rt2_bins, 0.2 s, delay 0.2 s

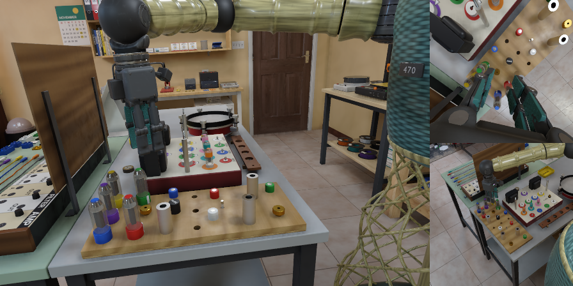R 760 -1 193, -2 -1 -100, -46 89 0, 39. Base. Camera 658 527 361, -7 -94 -33, -99 10 -6

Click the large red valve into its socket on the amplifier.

0 136 145 112 128 128 128 161 128 128 128
